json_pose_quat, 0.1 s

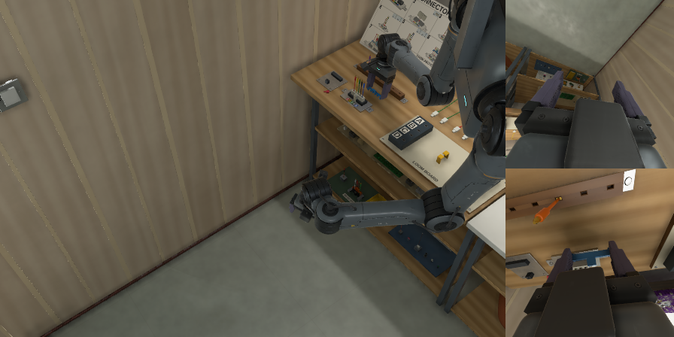R 217 -569 54, 9 10 -99, -67 74 1, 68. L 446 103 136, 10 -28 -95, 90 -39 21, 94. Base. Camera 423 1053 1496, 12 -63 -76, -99 -12 -6
{"right": {"position": [0.217, -0.569, 0.054], "rotation": [0.061, -0.360, 0.930, 0.029], "gripper": 0.068}, "left": {"position": [0.446, 0.103, 0.136], "rotation": [0.148, 0.834, 0.531, -0.034], "gripper": 0.094}, "base": [0.000, 0.000, 0.000]}

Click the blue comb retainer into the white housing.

{"right": {"position": [0.236, -0.580, 0.058], "rotation": [0.186, -0.350, 0.915, 0.075], "gripper": 0.059}}
